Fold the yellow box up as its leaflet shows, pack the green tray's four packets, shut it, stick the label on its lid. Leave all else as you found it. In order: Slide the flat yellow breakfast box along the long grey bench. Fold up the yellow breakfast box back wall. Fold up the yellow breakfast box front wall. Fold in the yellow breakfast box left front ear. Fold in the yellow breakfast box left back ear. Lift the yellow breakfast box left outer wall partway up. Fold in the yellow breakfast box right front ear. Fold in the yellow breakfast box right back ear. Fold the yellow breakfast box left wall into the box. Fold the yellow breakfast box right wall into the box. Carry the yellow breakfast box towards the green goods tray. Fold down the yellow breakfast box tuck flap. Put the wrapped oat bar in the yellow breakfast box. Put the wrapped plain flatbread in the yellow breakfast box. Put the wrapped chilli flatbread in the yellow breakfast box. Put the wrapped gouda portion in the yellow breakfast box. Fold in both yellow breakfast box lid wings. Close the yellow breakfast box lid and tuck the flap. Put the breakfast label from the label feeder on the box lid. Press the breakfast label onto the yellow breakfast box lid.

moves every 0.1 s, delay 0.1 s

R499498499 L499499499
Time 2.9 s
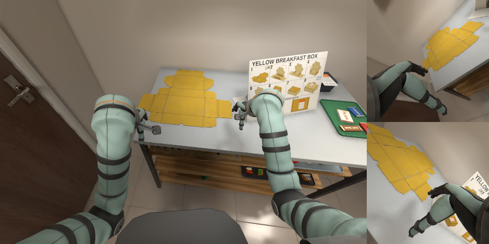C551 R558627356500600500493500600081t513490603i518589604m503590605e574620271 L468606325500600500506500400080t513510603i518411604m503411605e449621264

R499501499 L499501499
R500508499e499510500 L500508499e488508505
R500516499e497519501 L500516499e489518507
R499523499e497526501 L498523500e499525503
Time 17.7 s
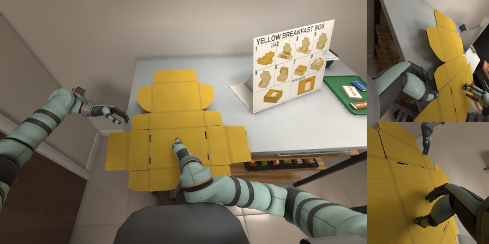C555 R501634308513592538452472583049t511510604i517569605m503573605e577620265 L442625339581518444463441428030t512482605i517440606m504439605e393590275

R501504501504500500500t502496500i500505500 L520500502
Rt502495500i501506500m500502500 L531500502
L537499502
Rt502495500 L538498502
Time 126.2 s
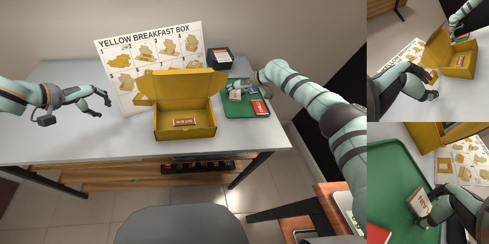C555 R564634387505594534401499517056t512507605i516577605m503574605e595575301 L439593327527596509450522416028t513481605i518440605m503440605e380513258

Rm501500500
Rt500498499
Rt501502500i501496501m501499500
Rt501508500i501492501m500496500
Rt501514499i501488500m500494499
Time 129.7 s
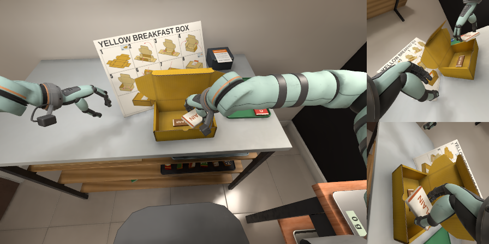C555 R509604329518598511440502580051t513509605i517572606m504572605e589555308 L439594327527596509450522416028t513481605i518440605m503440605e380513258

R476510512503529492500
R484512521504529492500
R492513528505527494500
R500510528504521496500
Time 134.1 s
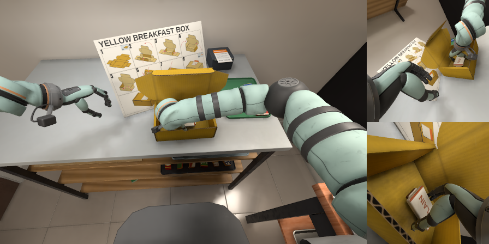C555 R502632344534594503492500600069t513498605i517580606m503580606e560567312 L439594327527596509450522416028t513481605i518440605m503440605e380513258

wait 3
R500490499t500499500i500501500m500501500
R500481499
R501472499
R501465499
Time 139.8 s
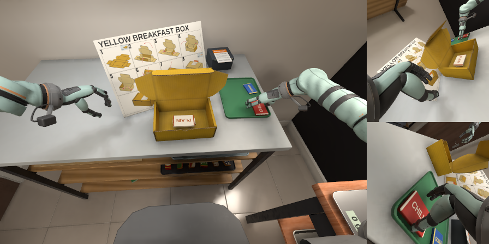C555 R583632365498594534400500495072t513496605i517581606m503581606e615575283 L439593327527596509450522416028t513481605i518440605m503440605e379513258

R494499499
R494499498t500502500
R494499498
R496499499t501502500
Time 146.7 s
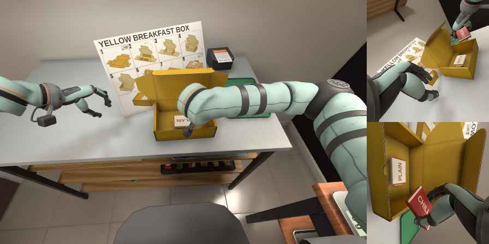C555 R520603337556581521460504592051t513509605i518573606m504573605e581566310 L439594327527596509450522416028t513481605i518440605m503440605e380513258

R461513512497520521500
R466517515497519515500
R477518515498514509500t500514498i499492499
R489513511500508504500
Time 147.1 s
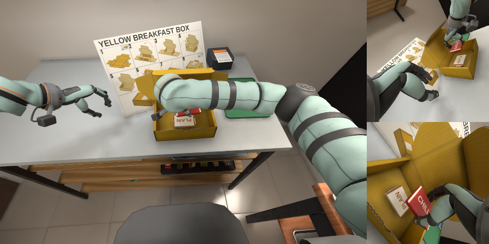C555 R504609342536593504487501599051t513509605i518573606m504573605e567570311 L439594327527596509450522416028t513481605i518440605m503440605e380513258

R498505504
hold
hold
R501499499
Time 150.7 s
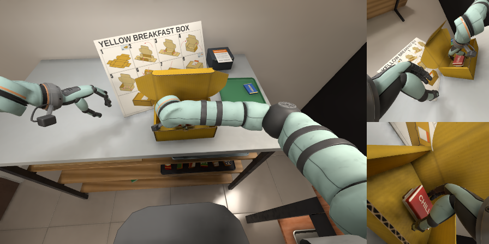C555 R502629344534594503491500600069t512499604i518580605m503580605e564582307 L439594327527596509450522416028t513481605i518440605m503440605e380513258

R500475499
R500469499i500505500
R501467499
R502468497
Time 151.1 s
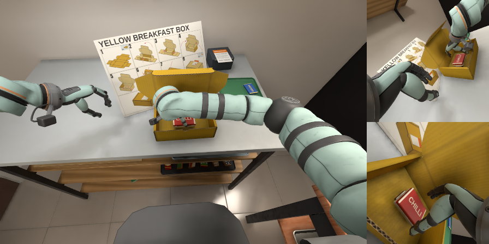C555 R502618344534594502491501600081t512491604i518587605m503588605e564576310 L439594327527596509450522416028t513481605i518440605m503440605e380513258

R506476491
R513484483
R524485476500499500500
R535483473e536472502
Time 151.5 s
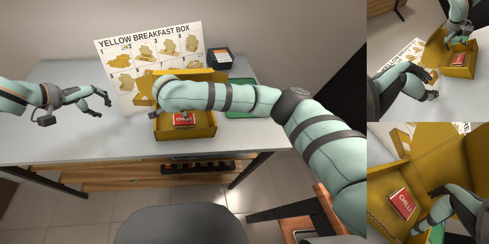C555 R506609339534594503491500600081t512491603i518588605m503588605e570571311 L439594327527596509450522416028t513481605i518440605m503440605e380513258

R545484478499499502500e547473496
R551487487498498503500e554489486
R552491498498498503500e556503477
R552494508498498503500e554507471
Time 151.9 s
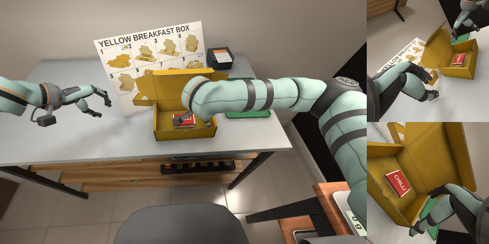C555 R522603332531595503488500599081t512491603i518588605m503588605e586564308 L439593327527596509450522416028t513481605i518440605m503440605e380513258

R551497516499498503500e548514466
R549501521499498502500e539514467
R546503526
R542504530501498499500
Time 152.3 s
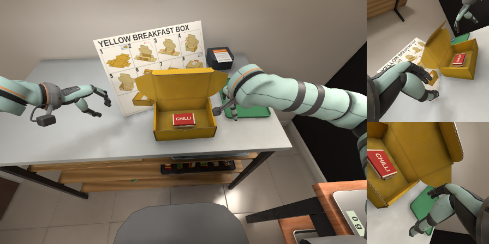C555 R543602338526597502485502599081t512491603i518588605m503588605e607568294 L439593327527596509450522416028t513481605i518440605m503440605e380513258

R540506533502498498500
R537507535502498497500
R534508537501498497500
R532510538501499497500
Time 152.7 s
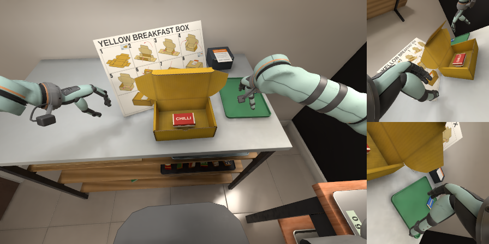C555 R563605355528596504482502598081t512491603i518588605m503588605e615569286 L439593327527596509450522416028t513481605i518440605m503440605e380512258

R529511540502499497500
R526512542502498497500
R523513543
R520514544502499498500
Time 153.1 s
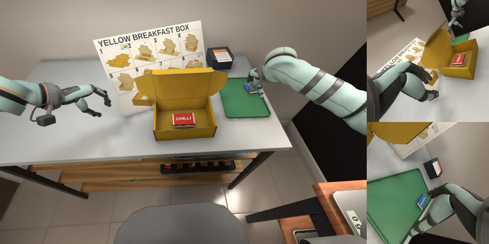C555 R574610371532595505480501598081t512491603i518588605m503588605e612571288 L439593327527596509450522416028t513481605i518440605m503440605e380512258

R517514545502499498500
R513514544501499499500
R508512535
R503508524501499499500
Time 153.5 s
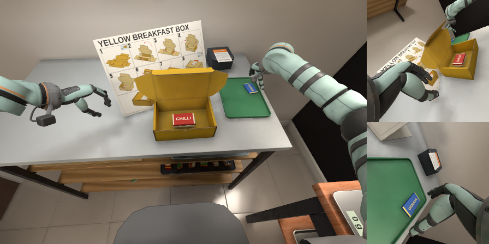C555 R583617391533594506479501598081t512491603i518588605m503588605e601573297 L439593327527596509450522416028t513481605i518440605m503440605e380512258

R500503512
hold
R498498499
hold
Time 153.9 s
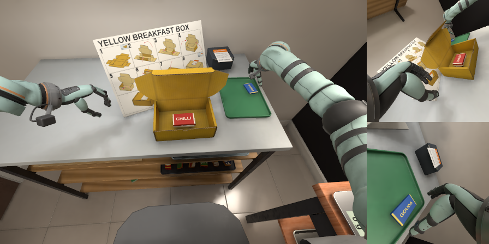C555 R585620397534594507478501598081t512491603i518588605m503588605e595573301 L439593327527596509450522416028t513481605i518440605m503440605e380512257

hold
hold
R498498499
R498498499
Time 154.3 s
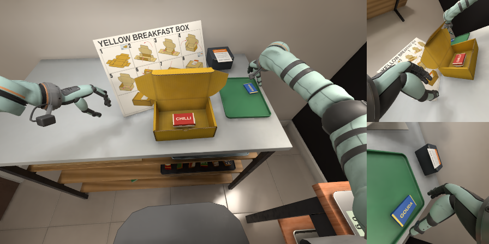C555 R584620397534594507478501598081t512491603i518588605m503588605e595573301 L439593327527596509450522416028t513481605i518440605m503440605e380512257

hold
hold
R500505498
R501512497
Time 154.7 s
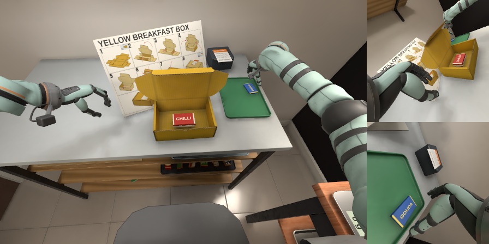C555 R584620398534594507478501598081t512491603i518588605m503588605e595573301 L439593327527596509450522416028t513481605i518440605m503440605e380512257

R503520496
R503525496501500501500
R502525497
R500521498
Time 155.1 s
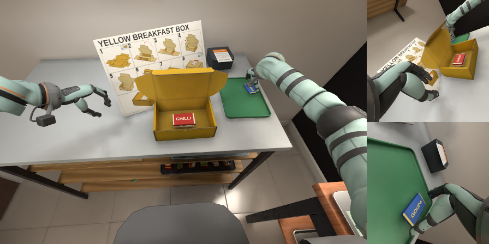C555 R585631397533594507478500598081t512491603i518588605m503588605e593578300 L439593327527596509450522416028t513481605i518440605m503440605e380512257

R500512498
hold
hold
hold
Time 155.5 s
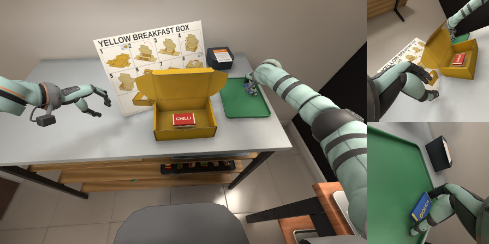C555 R585634397533594508478499598081t512491603i517588605m503588605e592579300 L439593327527596509450522416028t513481605i518440605m503440605e380512258

Rt500506501i500497501m500497500
Rt500508501i500495501m500495500
Rt500508501m500495500
Rt501506500i501494500m500495500
Rt501505500i501493500m500495500
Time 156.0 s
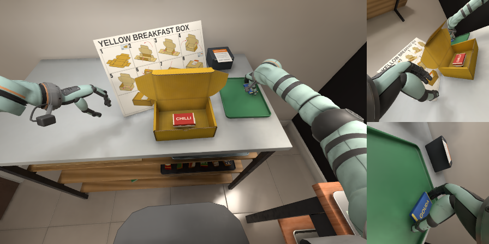C555 R585634397533594508478499598074t512498604i517586605m503583605e592579300 L439593327527596509450522416028t513481605i518440605m503440605e380512258

Rt501505500i501492501m500495500
Rt501506500i501491501m500495500
Rt501502500i501491501m500499500
Ri501491501
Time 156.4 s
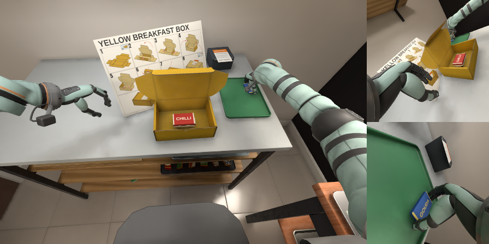C555 R585634397533594508478499598068t512501604i517583604m503580605e592579300 L439593327527596509450522416028t513481605i518440605m503440605e380512258

Ri501491501
Ri501491501
hold
Rt500508501i501494501m500498500
Rt500513500i501491501m500496500
Rt500518500i500488501m500494500
Rt501516500i500487501
Ri500486501m500493500
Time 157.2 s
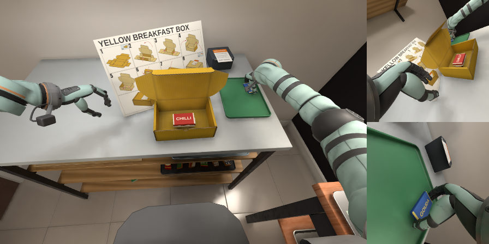C555 R585634397533594508478499598065t512502604i517580605m503580605e592579300 L439593327527596509450522416028t513481605i518440605m503440605e380512258

hold
Rt501516500i501487501
hold
R501498498
R501494498
R501485498
R500476499
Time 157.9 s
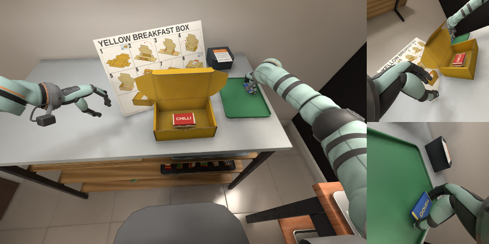C555 R585633397533594508478500598065t512502604i518579605m503580605e593579300 L439593327527596509450522416028t513481605i518440605m503440605e380512258

R500468498
R500465496
R499472488e515488495
R497482477
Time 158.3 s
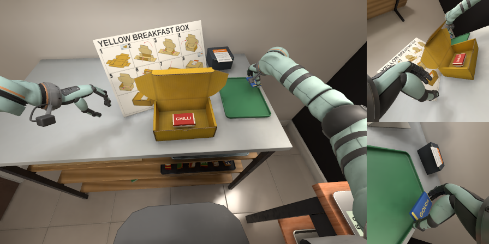C555 R585621396533594508478500598065t512502604i518579605m503580605e596575299 L439593327527596509450522416028t513481605i518440605m503440605e380512257

R494484463499501499500
R489482452
R482481448499501499500
R477482449498502499500
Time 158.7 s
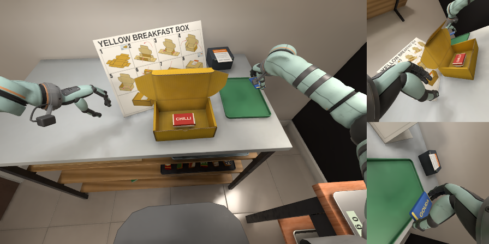C555 R581614382534594507479500598065t512501604i518579605m503579605e608572291 L439593327527596509450522416028t513481605i518440605m503440605e380513257

R473484451497502498500t502517500i499489501
R470485454497502498500
R466486456497502498500
R463487458498502497500
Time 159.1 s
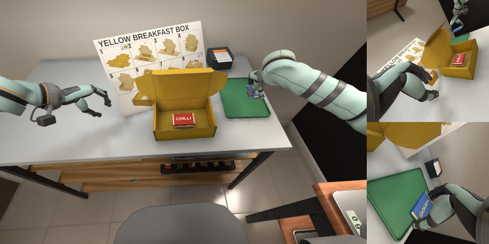C555 R570607361537593505481502598065t513502604i517579605m503579605e614570287 L439593327527596509450522416028t513481605i518440605m503440605e380513258

R460488460498502498500
R458489461498502499500
R456491464498502499500
R453492466499502500500
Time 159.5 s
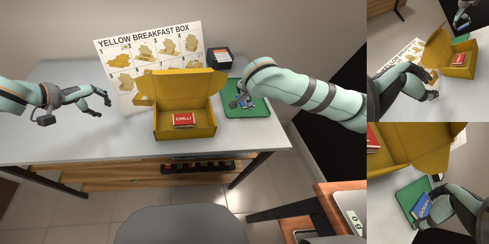C555 R554602343540592502484505599065t514502604i517579605m503579605e609568292 L439593327527596509450522416028t513481605i518440605m503440605e380513258

R451494470500502501500
R449496473501502502500
R447498478501502503500e450470530
R446500484501502503500e446468526
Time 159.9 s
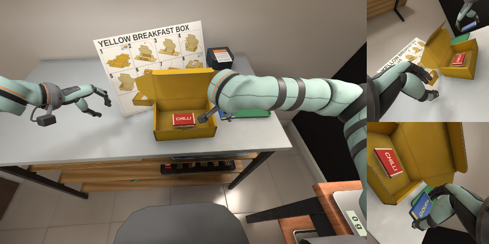C555 R533600331539592502487504599065t514502604i517579605m503579605e593561305 L439593327527596509450522416028t513481605i518440605m503440605e380512258

R447505495501502503500e446483518
R450511507501502503500e452505510
R461517523501502503500t499517499m501495500e465527503
R474521534
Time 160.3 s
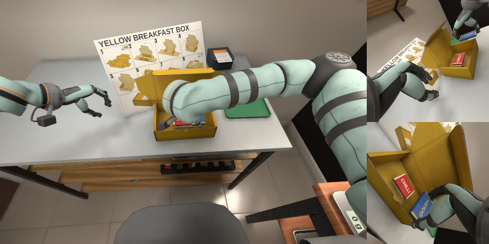C555 R507604330536593502490501600065t514502604i517579605m503579605e567557314 L439594327527596509451522416028t513481605i518440605m503440605e380513258

R487519534
R497513527
R502507514501500501500
R502501504
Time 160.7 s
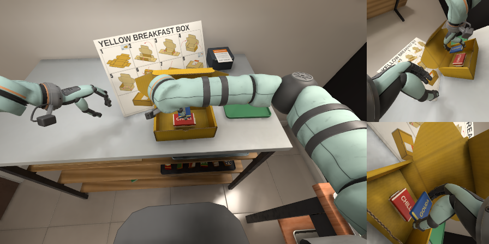C555 R502611342535594502491502600065t512502604i517579605m504580605e563565313 L439593327527596509450522416028t513481605i518440605m503440605e380513257

hold
hold
R502499499t501516500m500494500
hold
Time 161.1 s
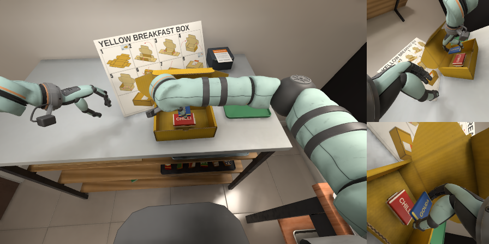C555 R502612344535594502491501600065t512502604i517579605m504580605e563566313 L439593327527596509450522416028t513481605i518440605m503440605e380513258

R501501499
R501505499
R501514499501500501500
R501525499
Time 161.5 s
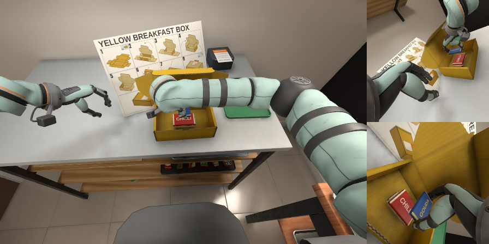C555 R502614344535594502491501600065t512501604i517579605m504579605e564568312 L439593327527596509450522416028t513481605i518440605m503440605e380513258

R502528499
R502524499
R501515499
hold
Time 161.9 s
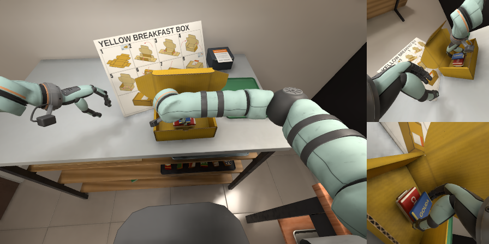C555 R502625344534594503491500600065t512501604i517579605m504579605e563574310 L439593327527596509450522416028t513481605i518440605m503440605e380513258

Rt502517500
R501499499
hold
Rt500509500i500494500m500497500
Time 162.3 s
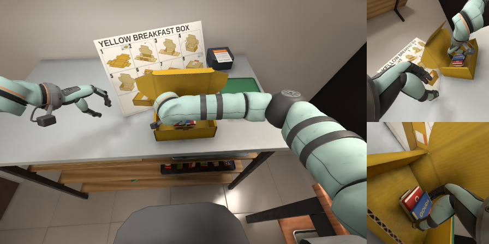C555 R502626344534594503491500600066t513501604i517579605m503579605e563575310 L439593327527596509450522416028t513481605i518440605m503440605e380513258

Rt499500500i501500500m500501500
Rt500499500i500501500
Rt500499500i500502500m500502500
Rt500498500i500502500m500502500
Rt500498500i500503500m500503500
Rt500491500i500507500m500508500
Rt500493500i500505500m500506500
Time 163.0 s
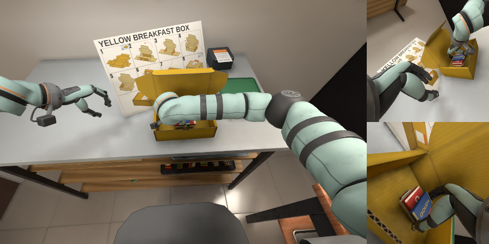C555 R502626344534594503491500600072t513498604i517582605m503582605e563575310 L439593327527596509450522416028t513481605i518440605m503440605e380513258

Rm500503500
hold
hold
Rt500501500
hold
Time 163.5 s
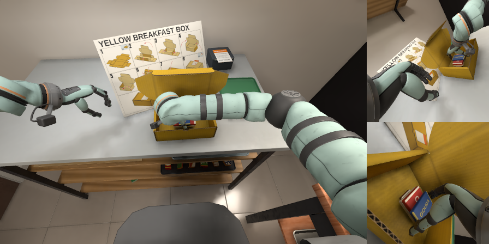C555 R502626344534594503491500600081t513492604i517587605m503588605e563575310 L439593327527596509450522416028t513481605i518440605m503440605e380513258

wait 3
R503499499
hold
hold
R501498499
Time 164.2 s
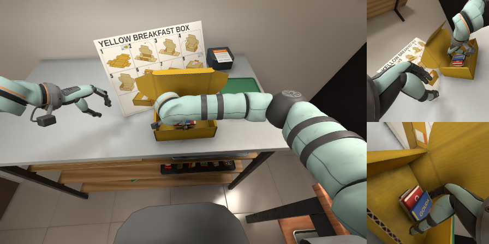C555 R502626344534594503491500600081t513492604i517587605m503588605e564575310 L439593327527596509450522416028t513481605i518440605m503440605e380513258

hold
R501497499t500506501i500497501m500498500
R500492499t500511501i500492501m500492500
R499486499t500514501i500489501m500488500
R500479499t500512500i500490500m500488500
